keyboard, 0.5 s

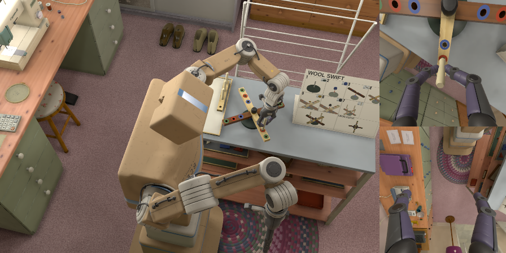R 246 1238 416, 3 100 -1, 23 0 97, 126, tips 0 -74 146, 0 74 147. L 365 1667 1072, -3 100 -2, 89 4 46, 6, tips 0 10 145, 0 -13 146. Base. Camera 1793, 0 84 54, 100 0 0

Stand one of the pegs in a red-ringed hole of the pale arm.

L> f9 x6
